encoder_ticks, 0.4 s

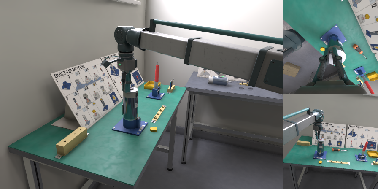R joints 20 95 176 176 0 -96 106, 811 -272 211, 0 0 -100, 81 -58 0, 8. Torso joints 651. Base. Camera 452 498 500, 33 -88 -35, -93 -35 2
2271,3134,176,176,2046,960,3254,8,651,0,0,2048

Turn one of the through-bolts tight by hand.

2272,3135,173,173,2047,962,2860,23,651,0,0,2048
